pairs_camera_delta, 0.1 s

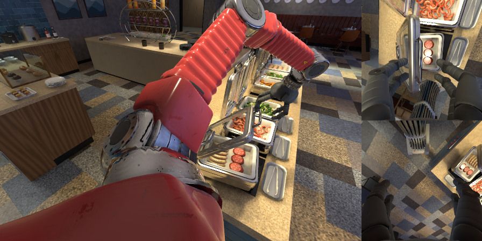R 358 61 126, 0 80 60, -21 -59 78, 126, tips 18 -74 147, 18 74 147, -18 74 147, -18 -74 147. L 375 -43 702, -18 60 78, 89 44 -13, 58, tips 19 38 146, 18 -37 147, -18 -37 147, -18 37 147. Camera 835, 0 -80 -60

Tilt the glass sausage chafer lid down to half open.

R: position x=+0 y=+0 z=-1 rotation rx=+0.1 ry=+0.0 rz=+0.0 | L: position x=+9 y=-27 z=-38 rotation rx=-0.1 ry=-0.1 rz=+0.1 grip=+7 thumb thumb_x=+0 thumb_y=+4 thumb_z=+0 index index_x=+0 index_y=-4 index_z=+0 middle middle_x=+0 middle_y=-4 middle_z=+0 ring ring_x=+0 ring_y=+4 ring_z=+0
